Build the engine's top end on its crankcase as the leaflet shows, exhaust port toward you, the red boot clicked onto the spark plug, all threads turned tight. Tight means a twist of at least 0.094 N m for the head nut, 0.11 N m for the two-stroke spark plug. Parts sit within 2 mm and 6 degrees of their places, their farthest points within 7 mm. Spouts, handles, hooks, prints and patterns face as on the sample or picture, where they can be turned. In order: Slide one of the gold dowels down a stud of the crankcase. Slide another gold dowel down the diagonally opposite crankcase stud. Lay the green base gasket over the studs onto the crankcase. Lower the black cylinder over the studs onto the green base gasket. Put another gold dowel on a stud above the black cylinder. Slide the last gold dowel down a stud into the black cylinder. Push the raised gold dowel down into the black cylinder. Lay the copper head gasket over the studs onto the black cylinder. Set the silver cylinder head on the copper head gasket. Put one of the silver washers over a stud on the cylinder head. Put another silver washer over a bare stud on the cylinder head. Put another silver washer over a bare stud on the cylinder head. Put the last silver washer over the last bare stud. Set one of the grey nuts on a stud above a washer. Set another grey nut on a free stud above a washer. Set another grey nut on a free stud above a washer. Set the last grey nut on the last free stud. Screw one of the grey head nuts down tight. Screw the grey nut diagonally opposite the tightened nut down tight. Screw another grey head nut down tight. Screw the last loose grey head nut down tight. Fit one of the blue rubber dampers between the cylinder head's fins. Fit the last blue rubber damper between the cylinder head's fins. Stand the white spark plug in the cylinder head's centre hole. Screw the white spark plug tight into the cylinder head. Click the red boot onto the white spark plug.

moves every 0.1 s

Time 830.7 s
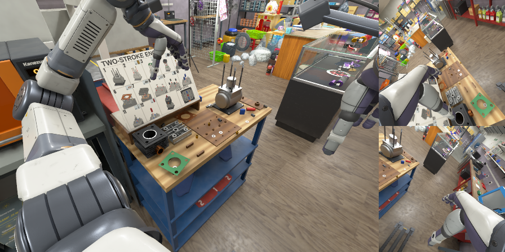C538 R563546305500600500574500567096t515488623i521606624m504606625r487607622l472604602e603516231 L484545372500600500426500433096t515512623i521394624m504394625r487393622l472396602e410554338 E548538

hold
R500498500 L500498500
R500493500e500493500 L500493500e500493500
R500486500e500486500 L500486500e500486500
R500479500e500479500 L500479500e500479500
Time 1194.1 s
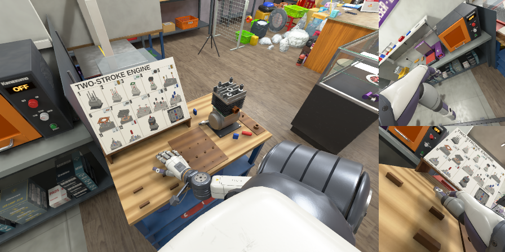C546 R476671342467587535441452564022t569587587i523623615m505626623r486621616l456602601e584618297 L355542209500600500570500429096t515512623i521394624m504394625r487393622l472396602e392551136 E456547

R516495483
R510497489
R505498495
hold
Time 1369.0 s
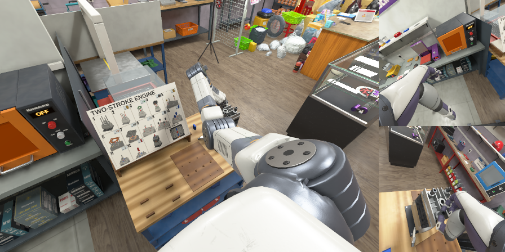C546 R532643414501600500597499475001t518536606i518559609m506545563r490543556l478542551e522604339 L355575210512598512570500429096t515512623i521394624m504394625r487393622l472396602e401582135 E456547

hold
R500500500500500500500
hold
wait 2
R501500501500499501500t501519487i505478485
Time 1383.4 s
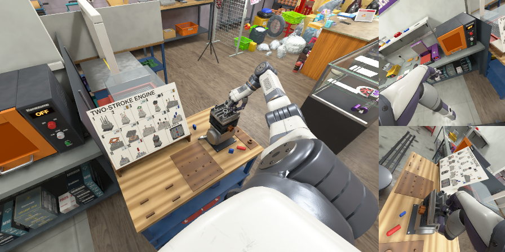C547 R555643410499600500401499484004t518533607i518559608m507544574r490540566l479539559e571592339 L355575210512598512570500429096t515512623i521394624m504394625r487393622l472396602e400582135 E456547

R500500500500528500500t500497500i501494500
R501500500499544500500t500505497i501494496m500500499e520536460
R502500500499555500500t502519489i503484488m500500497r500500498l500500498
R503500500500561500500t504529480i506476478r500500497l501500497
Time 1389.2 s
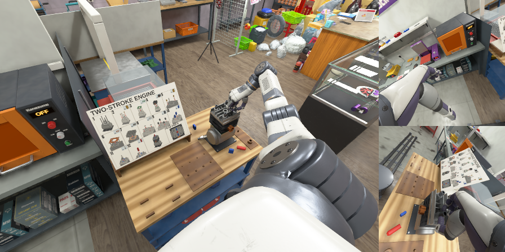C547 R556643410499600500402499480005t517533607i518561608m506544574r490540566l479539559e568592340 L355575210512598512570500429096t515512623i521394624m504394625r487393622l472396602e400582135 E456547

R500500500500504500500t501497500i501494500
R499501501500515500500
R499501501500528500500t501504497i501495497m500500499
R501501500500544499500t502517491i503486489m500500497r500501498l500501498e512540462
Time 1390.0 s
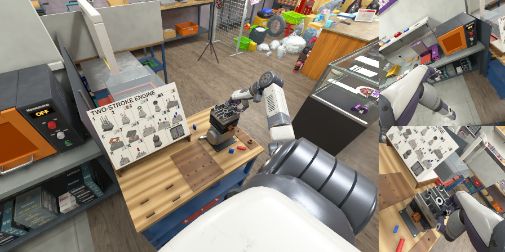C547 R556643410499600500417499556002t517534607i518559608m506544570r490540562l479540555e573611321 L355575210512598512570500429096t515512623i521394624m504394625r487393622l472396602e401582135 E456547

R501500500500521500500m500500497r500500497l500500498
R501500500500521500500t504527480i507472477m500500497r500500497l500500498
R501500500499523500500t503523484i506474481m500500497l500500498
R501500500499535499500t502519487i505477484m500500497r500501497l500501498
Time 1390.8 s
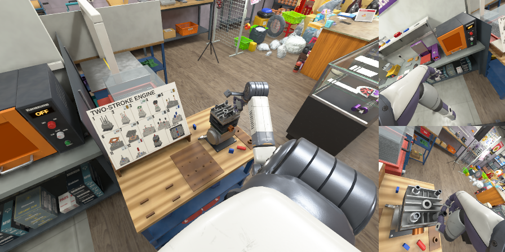C547 R556643410499600500508500600003t518534607i518559608m506545563r490541556l478541551e560625309 L355575210512598512571500429096t515512623i521394624m504394625r487393622l472396602e401582135 E456547

R501500498499563500500t503525482i506474479l500501500
R500500498499562500500t503528479i507472476r499502499
R500500498499562500500t504530476i508470473
R500500498498562500500
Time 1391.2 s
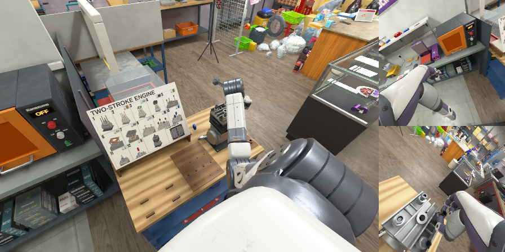C547 R556643409499600501579501562003t519534607i518559608m506545562r490543556l478542551e541626315 L355575210512598512570500429096t515512623i521394624m504394625r487393622l472396602e401582135 E456547

R500500498498562500500
R499500499499562500500
R499500499499561499500
R500499500499553500500e473458540
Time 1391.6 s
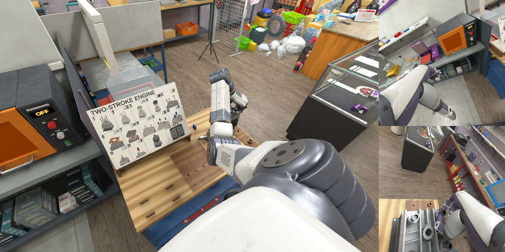C546 R556643409500600500599500486001t521536606i518559608m506545562r490543556l478542551e526615329 L355575210512598512570500429096t515512623i521394624m504394625r487393622l472396602e401582135 E456547

R501499501499543500500e476458534
R501499501500525500500
hold
R502499500t500527477i508469472
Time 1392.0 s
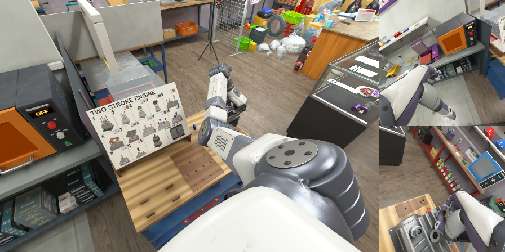C547 R555643409500600499590500457001t521536606i518559608m506545562r490543556l478542551e520604338 L355575210512598512570500429096t515512623i521394624m504394625r487393622l472396602e401582135 E456547

hold
hold
Rt499516490i504481488e497499500
R502499500501497501500t501500500i500499500
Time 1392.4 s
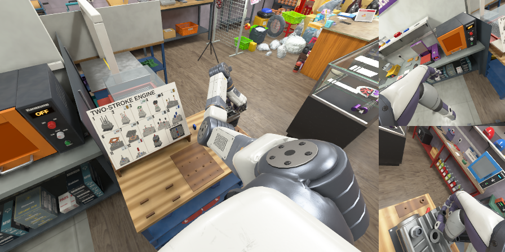C547 R555643409500600499590500457001t521536606i518559609m506545562r490543556l478542551e519604338 L355575210512598512570500429096t515512623i521394624m504394625r487393622l472396602e401582135 E456547

R502500500501485501500t500498500i500502500e490510489
R502500500501471501500t500496500i499505500
R502501500500456500500t499494500i499507499m500499503r500499502l500499501
R502500500501445500500t497494501i499505499m500499507r501497503l501497503
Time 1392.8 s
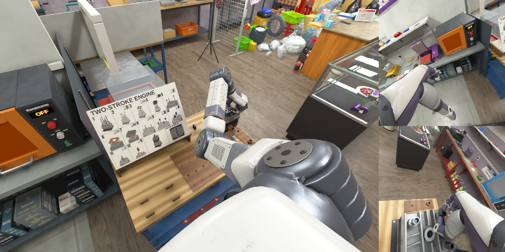C547 R556643409499600499600501498010t521530607i517564608m506544564r490542557l478541552e517611331 L355575210512598512570500429096t515512623i521394624m504394625r487393622l472396602e401582135 E456547

R501500500501439500500t497497499i500502499m500498507r500498506l500499504
R501500500501438500500t498500499m500499507r500499504l500499503e529535461
R501500501501438499500i500499500m500500505l500501504
R502500502501437500500t499501500r500500502l501499504
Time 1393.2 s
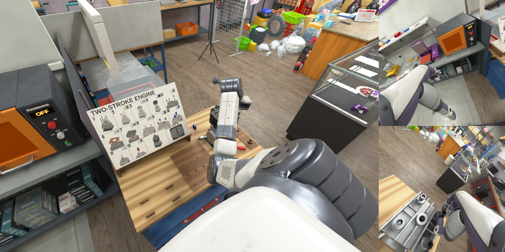C546 R556643409500600500570500571011t518528606i517565608m506543573r490540562l478540556e526624317 L355575210512598512570500429096t515512623i521394624m504394625r487393622l472396602e400582135 E456547

R501500502501437500500r500500502l501499504e549513482
R500500502501437501500m500500501r500500502
R500500501500438501500r500500502
R500500501500438501500r500500502
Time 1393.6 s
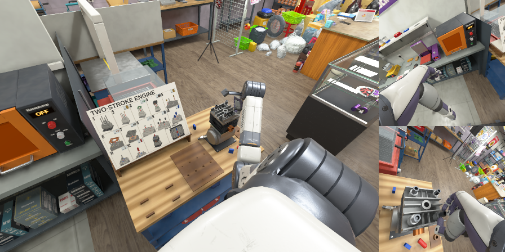C546 R556643410500600500505500600010t517529606i517565608m506543574r490540564l479539559e545627312 L355575210512598512570500429096t515512623i521394624m504394625r487393622l472396602e400582135 E456547

R500500501500438501500r500500502
R500500502500438502500e543474522
R499500502500438502500
R499500501500437502500
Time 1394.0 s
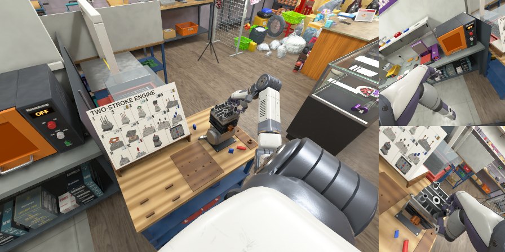C546 R556643410500600500431501572010t517529606i517565608m506543574r490540566l479539560e562618319 L355575210512598512570500429096t515512623i521394624m504394625r487393622l472396602e400582135 E456547

R499500500500437501500
R499499500500439501500
R500499500500447501500
R501499499500458501500
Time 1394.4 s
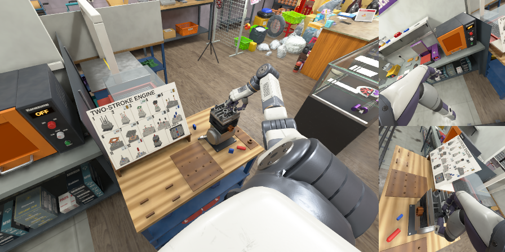C547 R555643410500600500400500495010t517529606i517565608m506543574r490540566l479539560e567600335 L355575210512598512570500429096t515512623i521394624m504394625r487393622l472396602e400582135 E456547

R501499499500475501500
hold
hold
hold
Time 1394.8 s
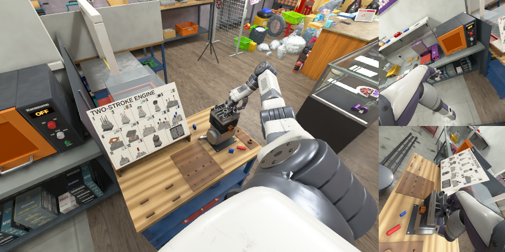C546 R555643410499600500402499480010t517529606i517565608m506543574r490540566l479539560e566594340 L355575210512598512570500429096t515512623i521394624m504394625r487393622l472396602e400582135 E456547

hold
Rt500505500i501495500
R500500500500501500500
R500500500500502500500i500495500
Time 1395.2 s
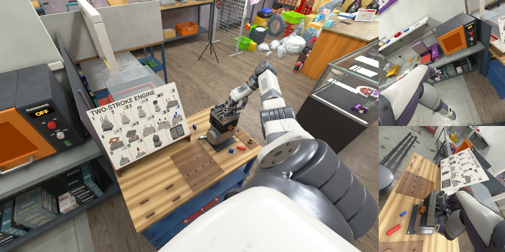C547 R555643410499600500402499480005t517532607i518561608m506543574r490540566l479539560e566594340 L355575210512598512570500429096t515512623i521394624m504394625r487393622l472396602e400582135 E456547

R500500500500504500500t500497500i500495500
R499500500500515500500t500498500i500499500
R500501500499528499500t501511494i502489493m500500499r500500499l500501499e504530476
R501501500499544499500t503524486i505479484m500500497r500500497l501500497
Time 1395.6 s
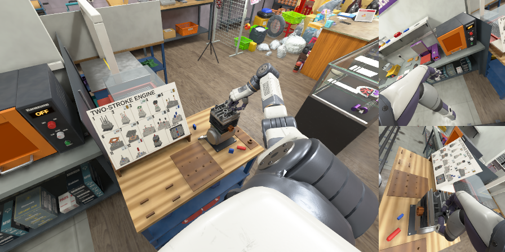C547 R555643410500600500400500505003t517532606i518558607m506543573r490540565l478539559e567599336 L355575210512598512570500429096t515512623i521394624m504394625r487393622l472396602e400582135 E456547

R502500500500555500500t505531478i507474477l501500497
R502500499500561500500i507474478m500500497r500500497l501500497e489548455
R502500498500562500500t506531477i507473477m500500497r500500497l501500497
R501500498500562500500m500500497
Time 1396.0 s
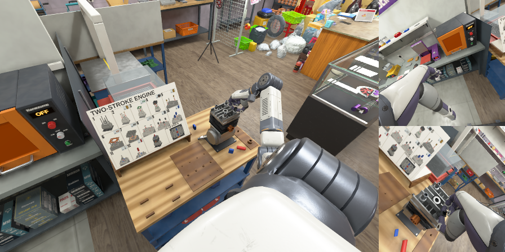C547 R556643410500600500433500575001t516535606i518558608m506543569r490540561l479539555e564617320 L355575210512598512571500429096t515512623i521394624m504394625r487393622l472396602e400582135 E456547

R501500498500562500500i507471476m500500497r500500497l500500498e464531472
R500501499500562500500m500500497l500500498
R500501499499562500500i507470475m500500497r500501497l500501498
R500501499499562499500
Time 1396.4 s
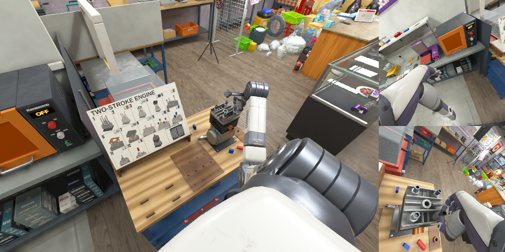C546 R557643410499600500508500600000t516536606i519559608m506543565r490540558l479540553e550627311 L355575210512598512570500429096t515512623i521394624m504394625r487393622l472396602e401582135 E456547

R500501499499562500500m500501498l500501499
R500501499499562500500m500501498r500501499l500501499
R499501499499562500500
R499501499498562500500
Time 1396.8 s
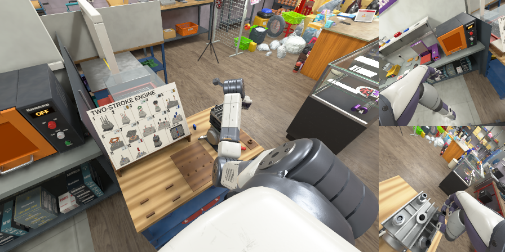C546 R557643409499600500572501569001t516536606i519559608m506544563r490541557l478541552e530626315 L355575210512598512570500429096t515512623i521394624m504394625r487393622l472396602e401582135 E456547

R499501499498562500500m500501499r499501499l500501499
R499501499499562500500
R500500499499561499500
R500500499499553499500
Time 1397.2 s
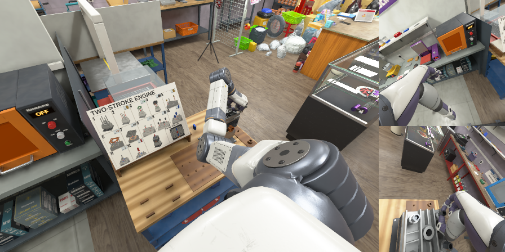C547 R556643409500600500599500486001t516536606i519559608m506545562r490542556l478542551e518613329 L355575210512598512570500429096t515512623i521394624m504394625r487393622l472396602e401582135 E456547

R500500499499542500500
R500500499500525500500
R501500499
hold
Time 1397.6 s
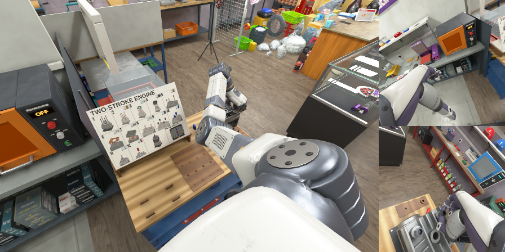C547 R555643409500600500590500457001t516536606i519559608m506545562r490542556l478542551e518604338 L355575210512598512570500429096t515512623i521394624m504394625r487393622l472396602e400582135 E456547

R501500499500500501500
hold
hold
hold
R500499499500500500500t507529476i507471476r500501499
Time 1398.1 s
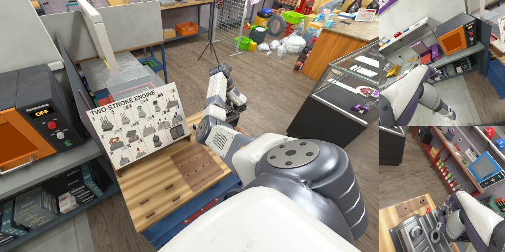C547 R555643409500600499590500457001t516536606i519559608m506545562r490542556l478542551e518603338 L355575210512598512570500429096t515512623i521394624m504394625r487393622l472396602e401582135 E456547

hold
hold
hold
R500499499500500500500
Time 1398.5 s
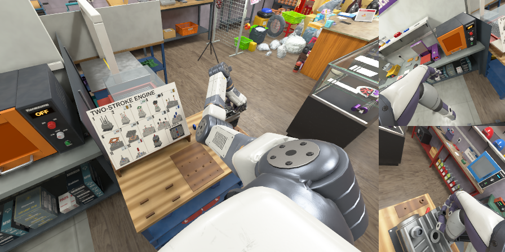C547 R555643409500600499590499456001t518536606i518559608m506545562r490543556l478542551e518603338 L355575210512598512570500429096t515512623i521394624m504394625r487393622l472396602e400582135 E456547

hold
hold
hold
R501500500501498501500t504522485i505477485
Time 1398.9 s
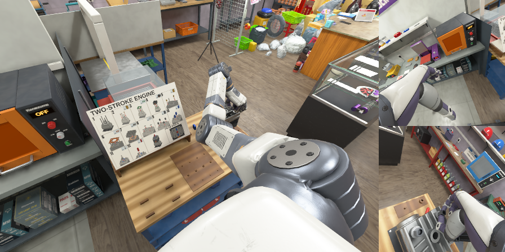C547 R555643408500600498590499456001t518536606i518559608m506545562r490543556l478542551e518603339 L355575210512598512570500429096t515512623i521394624m504394625r487393622l472396602e400582135 E456547

R502500500502495501500t501507496i501492496
R502500500502484501500t500499500i500501500
R502501500501470501500t500497500i500504500
R502501501501455501500t500495500i499506500m500500501r500500501
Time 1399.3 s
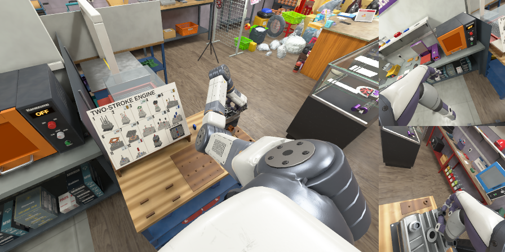C547 R556643409499600499598501481005t518533607i518561608m506545562r490543556l478542551e518608334 L355575210512598512570500429096t515512623i521394624m504394625r487393622l472396602e401582135 E456547

R502500501501445500500t500494500i499506500m500499505r500499502l500499501
R502500500501439500500i500503500m500499506r500498506l501498505
R501499500501438500500t500499500i500501500m500500506r500499504l500498504
R501500501501438500500m500500506r500499506l501499506e534527468
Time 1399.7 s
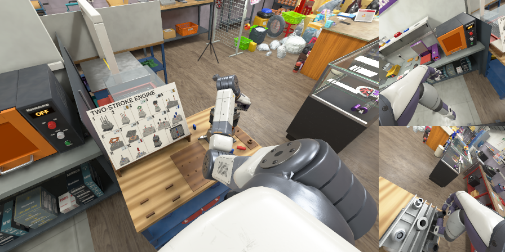C546 R556643409499600499588501547012t518528607i518565608m506544568r490541560l478540554e523622320 L355575210512598512570500429096t515512623i521394624m504394625r487393622l472396602e400582135 E456547

R501500502501438500500t500502500m500499505r500499505
R501500502501437500500m500499504l501500504
R501500502501437501500r500500502
R501500501501438501500r500500501
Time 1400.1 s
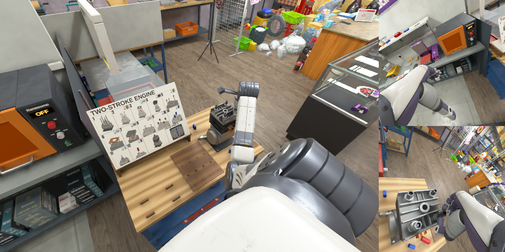C546 R556643410500600499515501599010t518529607i518565608m506543574r490540566l479539559e540628312 L355575210512598512570500429096t515512623i521394624m504394625r487393622l472396602e400582135 E456547

R500500502501438501500
R500500502500438501500
R500500502500438501500
R499500501500438501500e535467530
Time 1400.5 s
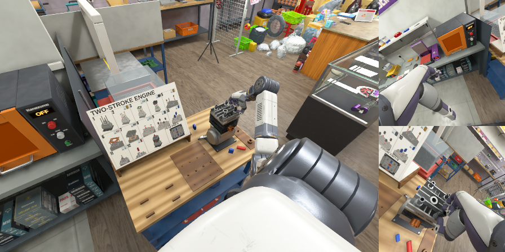C546 R556643410501600500438501578009t518530607i518565608m506543574r490540566l479539560e559621316 L355575210512598512570500429096t515512623i521394624m504394625r487393622l472396602e400582135 E456547

R499499501500438502500
R498499501500438502500
R499499500500439501500
R500499499500446501500
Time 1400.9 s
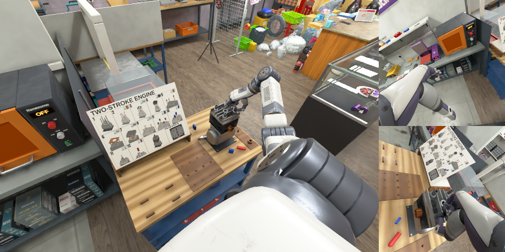C547 R555644410500600500400500509009t518530607i518565608m506543574r490540566l479539560e567605331 L355575210512598512570500429096t515512623i521394624m504394625r487393622l472396602e400582135 E456547

R501499499500458501500
R501499499500475500500
R500499500500489500500
hold
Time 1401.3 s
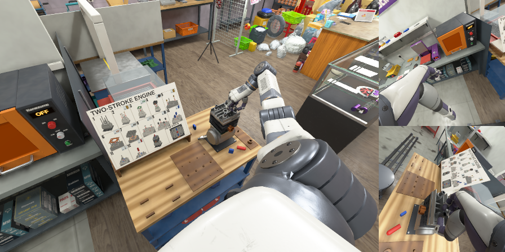C547 R555643410499600500402499478009t518530607i518565608m506543574r490540566l479539560e566594341 L355575210512598512570500429096t515512623i521394624m504394625r487393622l472396602e401582135 E456547

hold
hold
R500500500500501500500t499505500i500495500
R500500500500502500500
R500500500500502500500i501495500
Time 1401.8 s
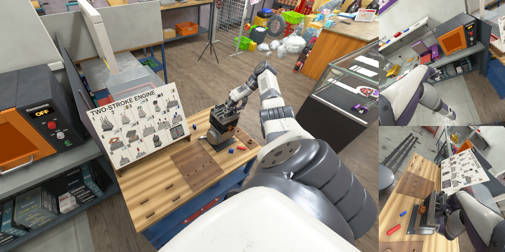C547 R555643410499600500402499479005t517532607i518562608m506543574r490540566l479539560e566593340 L355575210512598512570500429096t515512623i521394624m504394625r487393622l472396602e400582135 E456547

R500500500500504500500t500498499i500495500
R499501500500515500500i501495500
R500501500500529500500t501504497i501495497e505532475
R501501500500544500500t502519490i503485489m500500498r500500498l500500498
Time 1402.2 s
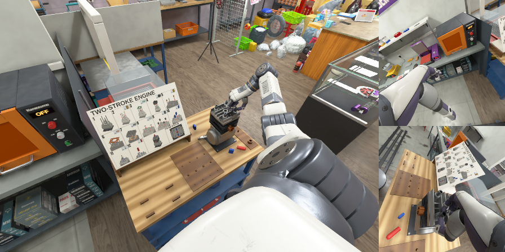C547 R555643410499600500400499497004t517531606i519557608m506543574r490540566l479539560e567599336 L355575210512598512570500429096t515512623i521394624m504394625r487393622l472396602e401582135 E456547

R503500500500555500500t504529481i505478481m500500497r500500497
R502500499499561500500t505530479i506475478m500500497r500500497l501500497
R502500498499562500500t505530477i506473476m500500497r500500497e480544459
R501500498499563500500m500500497r500500497l501500498
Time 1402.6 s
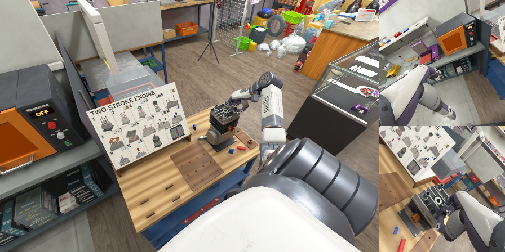C547 R556643410499600500425500566001t519535606i518559608m506543571r490540562l479539557e564617320 L355575210512598512571500429096t515512623i521394624m504394625r487393622l472396602e400582135 E456547

R500500498500563500500t503528478m500500497r500500497l500500498
R499500498500562499500m500500497r500500497l500500498e458525479
R499500498499562499500
R498500499499563499500i507472475m500500497r500501497l500501498
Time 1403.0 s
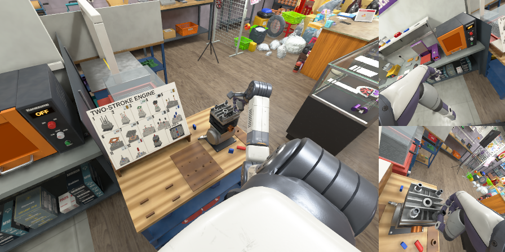C546 R557643410499600500498500600000t520536606i518559608m507543567r490540559l479540554e549627312 L355575210512598512571500429096t515512623i521394624m504394625r487393622l472396602e400582135 E456547

R498500499499562500500
R498500499499562500500
R498500500499562500500m500501498r500501499l500501498
R498500500498562499500
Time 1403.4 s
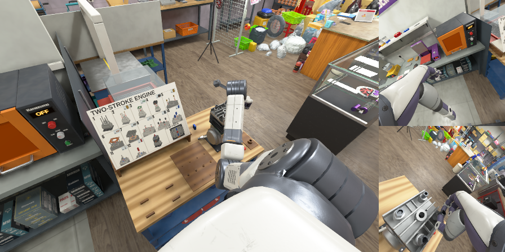C546 R557643409498600501572501569000t520536606i518559608m507544564r490541557l478541552e530626315 L355575210512598512570500429096t515512623i521394624m504394625r487393622l472396602e401582135 E456547

R498500500498562499500
R498500501498562500500m500501499r499501499
R499500501499561500500
R499499501499554500500
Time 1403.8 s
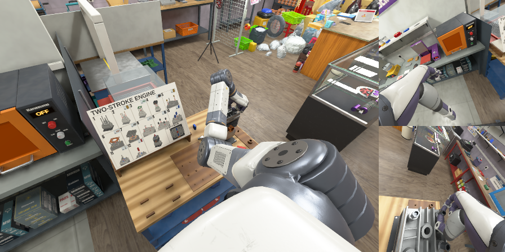C546 R556643409499600500600501495001t520536606i518559608m507545563r490542556l478541551e518613329 L355575210512598512570500429096t515512623i521394624m504394625r487393622l472396602e401582135 E456547

R500499501499543500500
R501499501499525500500
R501499500
hold
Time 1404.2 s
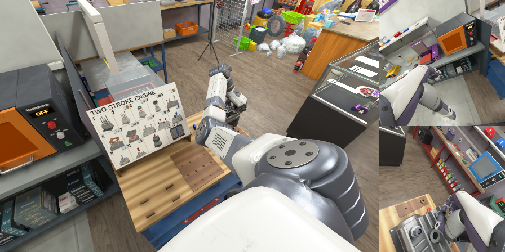C547 R556643409500600500590500457001t520536606i518559608m507545563r490542556l478541551e518604338 L355575210512598512570500429096t515512623i521394624m504394625r487393622l472396602e401582135 E456547

Rt500526479i507472474r500501500
hold
R501500500500500500500
hold
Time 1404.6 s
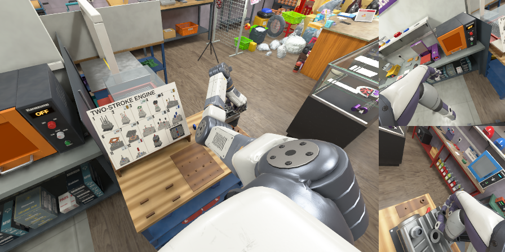C547 R555643409500600500590500456001t520536606i518559608m507545563r490543556l478541551e518604338 L355575210512598512570500429096t515512623i521394624m504394625r487393622l472396602e401582135 E456547

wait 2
R501500500500499501500t499518490i504480486
R502499500500496501500t500503498i501496498
R502499500500484501500t500498500i500502500
R502500501500470501500t500496500i499504500
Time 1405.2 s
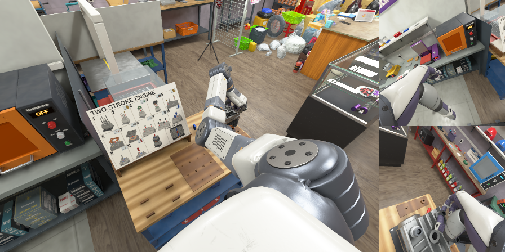C547 R556643409500600500593500462003t520534607i519558608m507545563r490543556l478541551e518605336 L355575210512598512570500429096t515512623i521394624m504394625r487393622l472396602e401582135 E456547

R502500500500455500500t500494500i499507500m500499502r500499501l500499501
R502499500500444500500t498495501i499505500m500499505r500498504l501498503
R501499500500438500500t498497500i500502500m500500506r500499503l501498505
R500499501500437500500t498500500m500500506r500499507
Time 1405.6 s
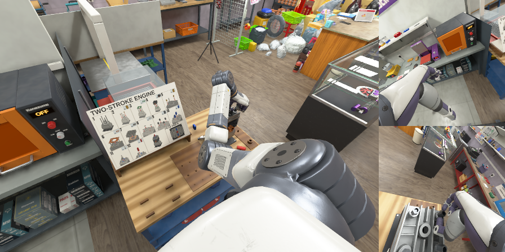C546 R556643409499600500598501518011t519528607i518565608m507544566r490541559l478540553e520619323 L355575210512598512570500429096t515512623i521394624m504394625r487393622l472396602e400582135 E456547

R500500502501437500500m500500506e534527468
R501500502501437500500m500499505r500499505l500500502
R501500502501437500500r500500502
R500500502501437501500t500501500l500500502
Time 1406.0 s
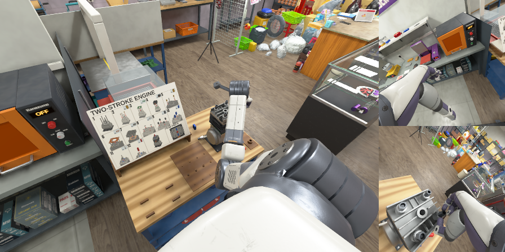C546 R557643409500600499545501589010t518529607i518565608m507543574r490540565l478539557e535627313 L355575210512598512570500429096t515512623i521394624m504394625r487393622l472396602e400582135 E456547

R500500502501438501500r500500501
R500499502501438501500l501500502
R499500502500438501500
R499500502500437501500
